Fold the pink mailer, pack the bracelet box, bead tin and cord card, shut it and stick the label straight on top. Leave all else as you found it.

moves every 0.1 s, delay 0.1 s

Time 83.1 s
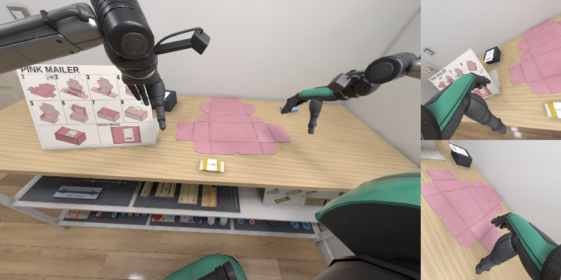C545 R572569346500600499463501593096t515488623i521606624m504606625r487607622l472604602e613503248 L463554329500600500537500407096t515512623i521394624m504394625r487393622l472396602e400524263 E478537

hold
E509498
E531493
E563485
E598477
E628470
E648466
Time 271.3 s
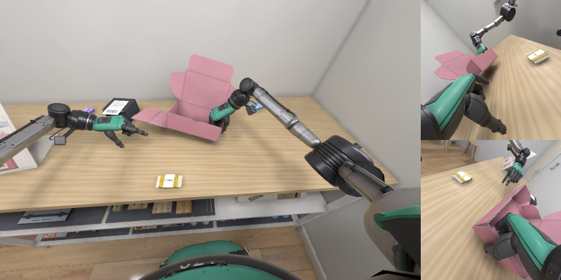C548 R504610361499600499401499488007t515531624i515563625m506543574r490540566l479539559e571570296 L417608346536593509410537478072t515512623i515395623m506456575r490460566l479461560e383559259 E492543

hold
hold
hold
Rt500505500m500499500
hold
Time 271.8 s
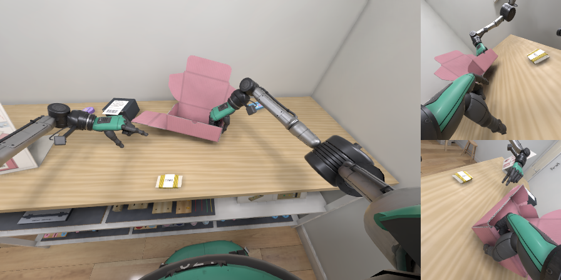C548 R504610361499600499401499488009t515530624i515563625m506544575r490540566l479539559e570570296 L417608346536593509410537478072t515512623i515395623m506456575r490460566l479461560e383559259 E492543

hold
hold
hold
hold
Rm500499499
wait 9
Rt500504498
hold
hold
hold
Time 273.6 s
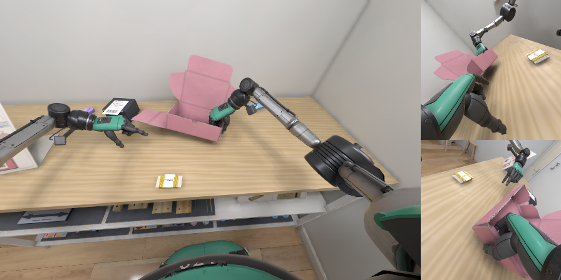C548 R504610361499600499401499488008t515530624i515563625m506544574r490540566l479539559e571570296 L417608346536593509410537478072t515512623i515395623m506456575r490460566l479461560e383559259 E492543

hold
Rt499504499
hold
Rt499504500
hold
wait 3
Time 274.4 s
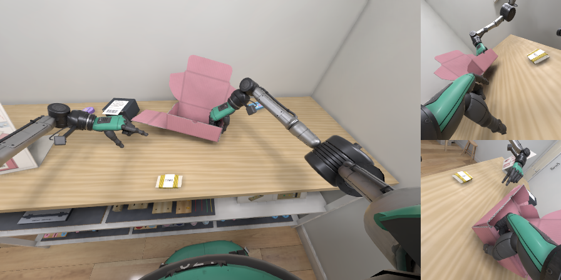C548 R504610361499600499401499488008t515530625i515563625m506544574r490540566l479539559e570570296 L417608346536593509410537478072t515512623i515395623m506456575r490460566l479461560e383559259 E492543

hold
Ri499500500
hold
Rt500505499m500499500
hold
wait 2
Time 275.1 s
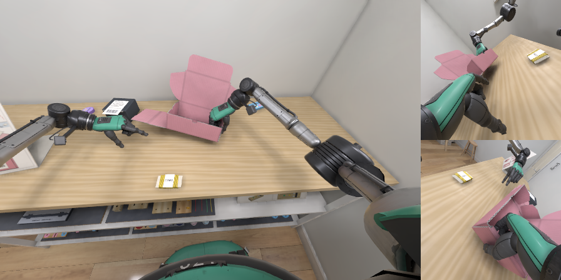C548 R504610361499600499401499488008t515531625i515564626m506543574r490540566l479539559e571570296 L417608346536593509410537478072t515512623i515395623m506456575r490460566l479461560e383559259 E492543

Rt500504499i500499500
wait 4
Rt500503499
hold
hold
hold
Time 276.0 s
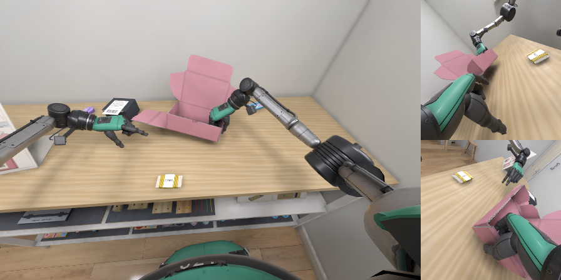C548 R504610361499600499401499488008t515530625i515563626m506543574r490540566l479539559e571570296 L417608346536593509410537478072t515512623i515395623m506456575r490460566l479461560e383559259 E492543

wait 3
Rt499504499
Rm499500500
Ri500499499
hold
hold
Rm500499500
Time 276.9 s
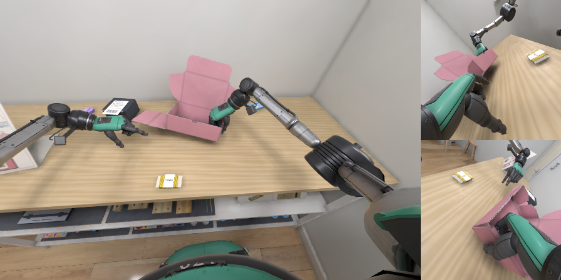C548 R504610361499600499401499488008t515530624i515562625m505544574r490540566l479539559e571570296 L417608346536593509410537478072t515512623i515395623m506456575r490460566l479461560e383559259 E492543

Rt500504499
Ri499500500m501499500
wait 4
Ri499500501
hold
hold
hold
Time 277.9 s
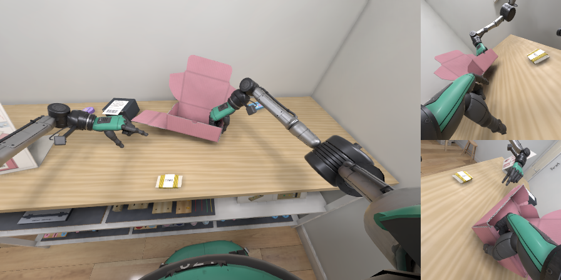C548 R504610361499600499401499488008t515530624i515564626m506544574r490540566l479539559e570570296 L417608346536593509410537478072t515512623i515395623m506456575r490460566l479461560e383559259 E492543

Ri500500499
hold
Rm499499500
hold
hold
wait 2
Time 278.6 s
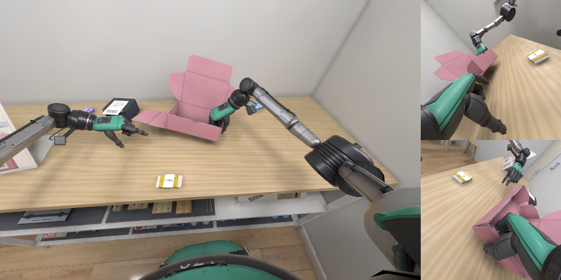C548 R504610361499600499401499488008t515530624i515563625m506544574r490540566l479539559e570570296 L417608346536593509410537478072t515512623i515395623m506456575r490460566l479461560e383559259 E492543

hold
Rt500504499
Ri500499500m500499500
hold
Rm501498500
R501501499501499499500
R501502499502498499500
R501502498503497498500
R501502497504497498500t500504499
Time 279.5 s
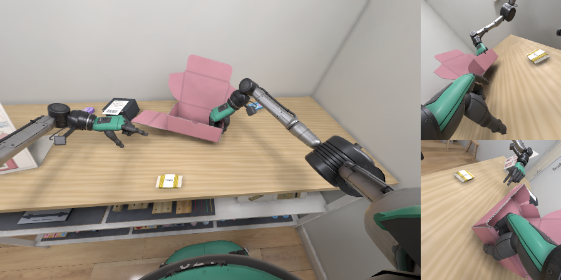C548 R505611360500600501401500486007t515530624i515563625m507543574r490540566l479539559e571570296 L417608346536593509410537478072t515512623i515395623m506456575r490460566l479461560e383559259 E492543

R502503497505496497500m499500500
R502503497505496497500
R502503497505495497500
R502504497505495497500
R503505497506495497500i500501500
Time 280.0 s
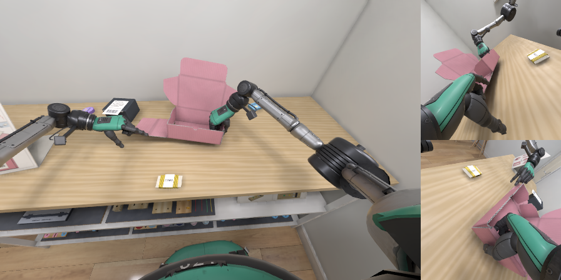C548 R506612359505599509402507480008t515530624i515563625m506543574r490540566l479539559e573571295 L417608346536593509410537478072t515512623i515395623m506456575r490460566l479461560e383559259 E492543

R503505497506495497500
R503504497505495497500m501500500
R502504497505495497500
R502504497505495497500
R503504498505495497500i500499500
